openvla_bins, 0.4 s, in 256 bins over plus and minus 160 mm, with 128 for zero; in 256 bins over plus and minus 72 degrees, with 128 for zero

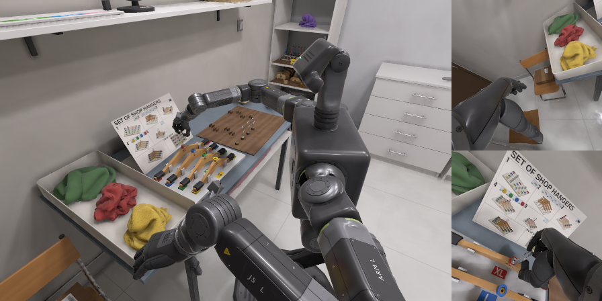R -219 -75 1231, 0 82 57, -81 -34 48, 10, tips 17 29 107, 18 65 108, 6 44 74, -10 40 66, -22 39 60. L -118 253 536, 0 82 57, 98 10 -15, 96, tips 15 12 123, 21 -106 124, 4 -106 125, -13 -107 122, -28 -104 102. Base. Camera 806, 0 -82 -57

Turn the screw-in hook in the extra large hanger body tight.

129 129 127 128 172 158 27 129 128 127 128 128 128 128 128 128 128 128 128 128 128 128 127 129 128 128 128 128 255 128 128 128 128 128 128 128 128 128 128 128 128 128 128 128 128 128 128
